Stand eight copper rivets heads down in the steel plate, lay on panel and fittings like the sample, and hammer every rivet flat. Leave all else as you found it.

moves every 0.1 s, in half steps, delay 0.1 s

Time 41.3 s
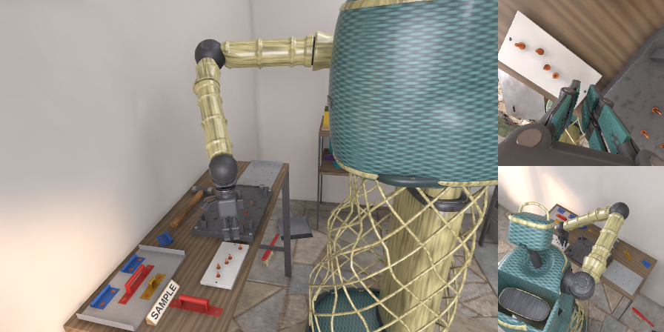C524 R475648446500600500493500600015e463518544

R504518490
hold
hold
hold
R500510500
R500522500
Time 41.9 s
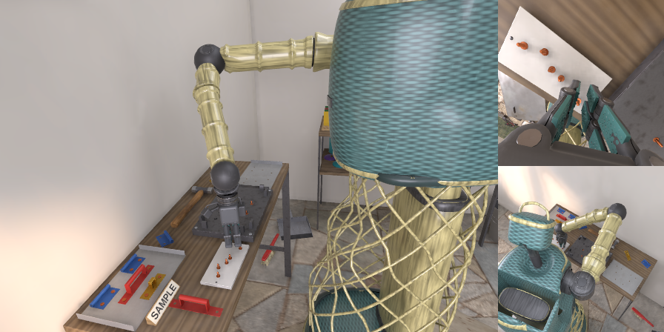C524 R475651444500600500493500600015e463522540

R500524500e499520499
R500520500e500520503
hold
R500502500
R500500500
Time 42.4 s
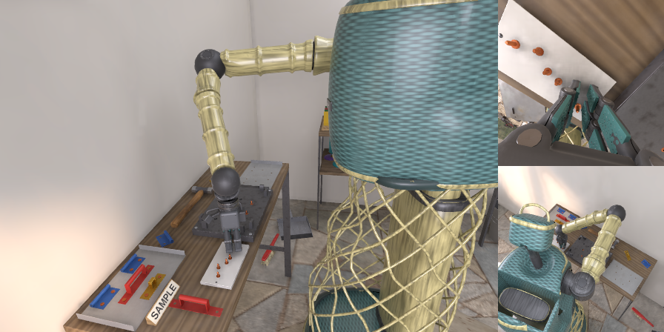C524 R475656444500600500493500600015e463526540

hold
R500500500500500500485
hold
hold
hold
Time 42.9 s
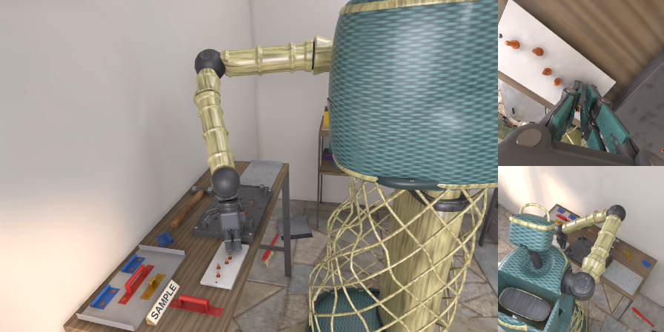C524 R475656444500600500493500600005e463526539

R500496500
R499474504
R499450513
R500440540e507450549
R500444567e513454576
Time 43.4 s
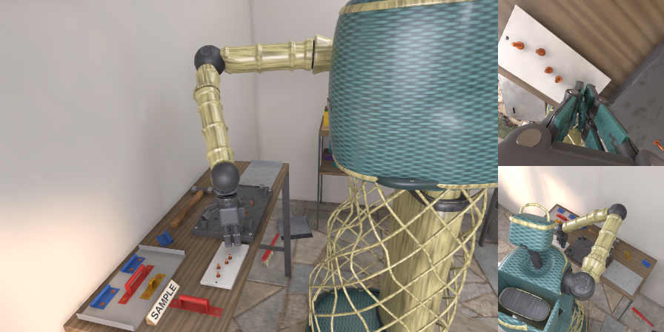C524 R475651445500600500493500600004e463522541

R498462587e518458588
R499484601e522470589
R498494605e527478593
R499498603e530482590
R499500603e534484589
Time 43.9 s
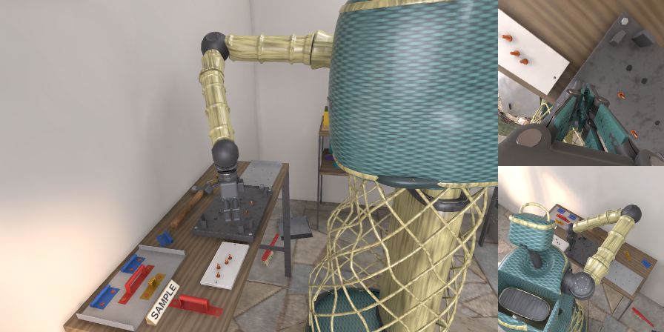C524 R474642468500600499493501600004e468512564

R499500603e538484590
R499502603e542486591
R498498602e545480585
R500502596e546486581
R500504588e544490571
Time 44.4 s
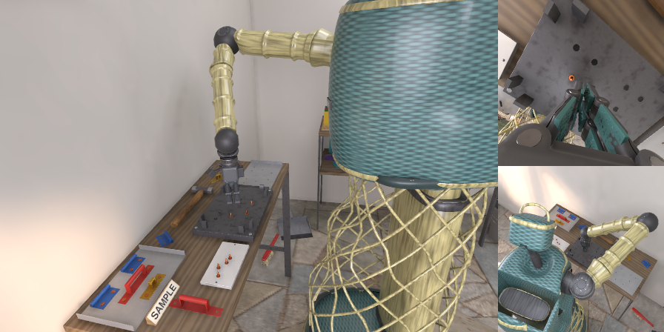C524 R474642496500600499493501600004e479508589

R498512575e538500557
R498518560
R500526543
R499526526
R501518511
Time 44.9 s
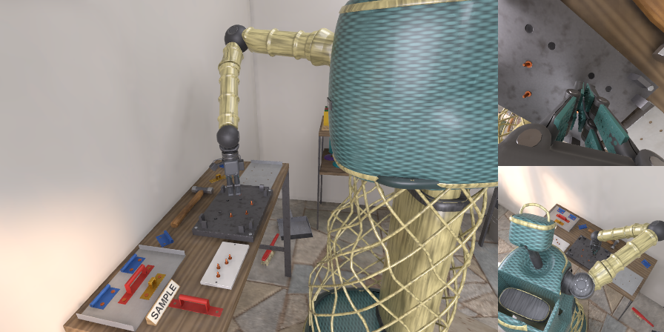C524 R474646515500600499493501600004e488508603

hold
hold
hold
R500500500
hold
R500504500
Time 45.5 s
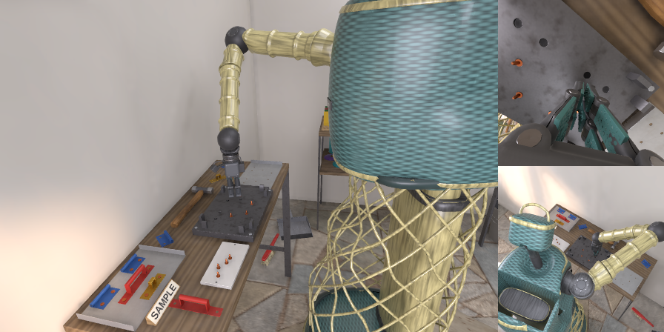C524 R474648516500600500493500600004e488509603

R500510500
R500516500
R500516500
R501514499
R501510499
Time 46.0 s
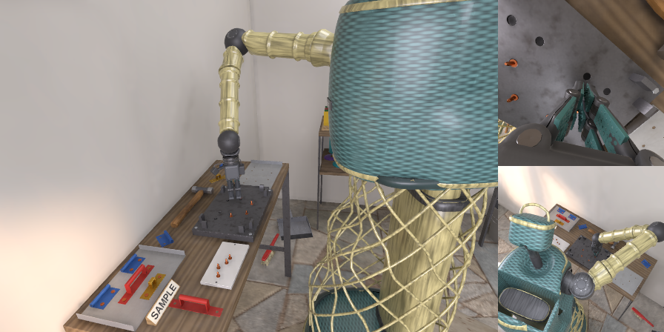C524 R474651517500600500493500600004e487511603

R500508500
hold
hold
R500500500500500500510
R500500500500500500509
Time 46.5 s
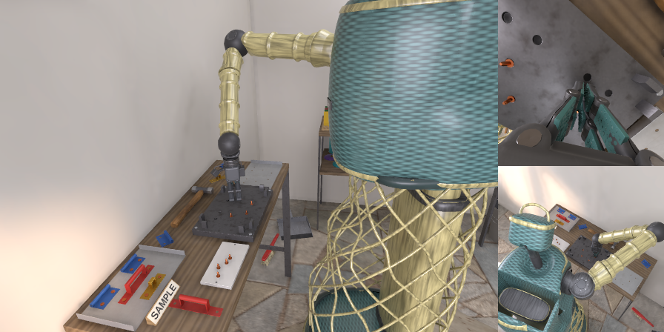C524 R474653517500600500493500600004e487512602

hold
hold
R500496497
R499476492e503486503
R497456482e503474500
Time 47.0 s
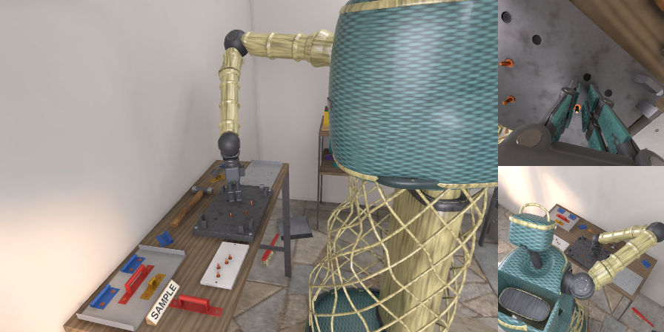C524 R474653517500600500493500600015e487512602

R493454454e486476474
R488464423e465486445
R484482403e451496422
R482494399e449506415
R482498399e454516416
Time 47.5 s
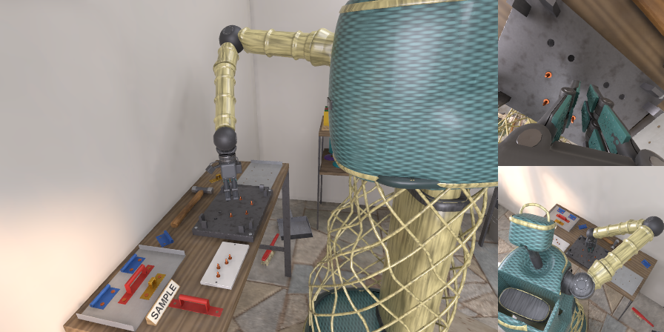C524 R471644502500600500493500600015e481508592

R484498398e456516411
R484500398e461516412
R484500398e465514413
R484500395e469518417
R484500398e474518418
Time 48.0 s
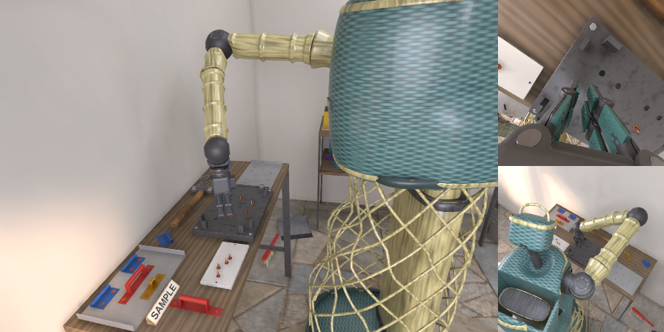C524 R467643474500600500493500600015e470511569

R484500400e476516415
R482498399e481516413
R482500399e484520416
R484502400e488522414
R483500408e491518417
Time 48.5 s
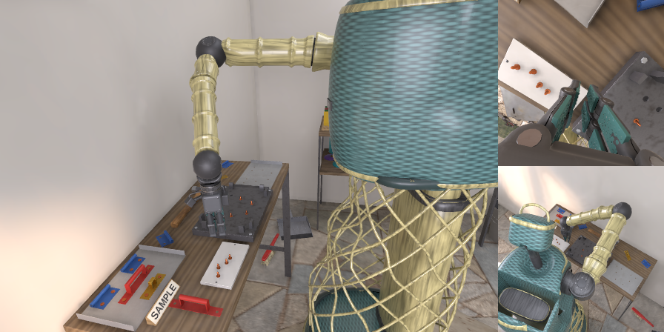C524 R463644447501600500493500600015e463517545

R489508416e494526425
R490514430e496526438
R492526445e496532451
R492528464e499528465
R497532479
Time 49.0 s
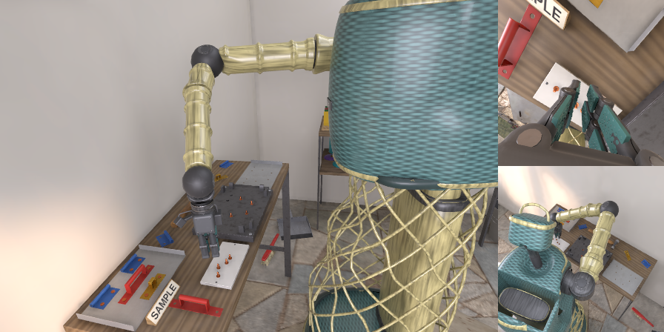C524 R459647426501600500493500600015e462523526

R498518490
hold
R500500500
hold
R500502500
R500512500
